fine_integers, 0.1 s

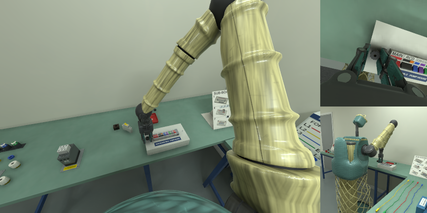R 552 -68 86, -1 0 -100, -3 -100 0, 29. Base. Camera 134 -26 675, 75 -23 -62, -30 -96 0
55169,-6770,8559,-31371,442,80,2912,0,0,0

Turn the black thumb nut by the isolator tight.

53409,-6832,8600,-31456,450,52,2806,5,0,-13
